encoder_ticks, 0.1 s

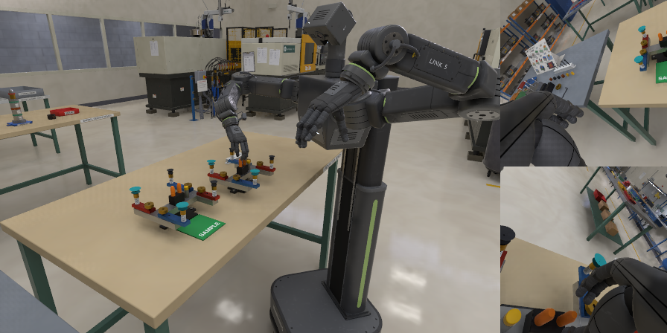R joints 97 50 -106 121 116 -49 -47, 374 -76 136, 0 1 -100, -26 97 1, 35, tips 13 15 105, 20 63 105, 5 63 105, -8 35 51, -18 34 46. L joints 68 122 -43 118 111 -71 5, 317 472 350, 0 0 -100, -100 0 0, 81, tips 13 10 103, 18 -89 104, 3 -89 105, -11 -90 102, -24 -88 86. Torso joints 741. Base. Camera 602 1023 521, -22 -91 -36, -97 24 0
3154,2618,840,3425,3363,1486,1515,35,13,15,105,20,63,105,5,63,105,-8,35,51,-18,34,46,2818,3434,1559,3393,3313,1239,2106,81,13,10,103,18,-89,104,3,-89,105,-11,-90,102,-24,-88,86,741,0,0,2048

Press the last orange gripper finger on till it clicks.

3165,2590,837,3429,3352,1498,1550,38,13,14,105,20,64,105,5,64,105,-8,34,55,-17,33,49,2818,3435,1556,3394,3312,1242,2106,81,13,10,103,18,-89,104,3,-89,105,-11,-90,102,-24,-88,86,743,0,0,2048
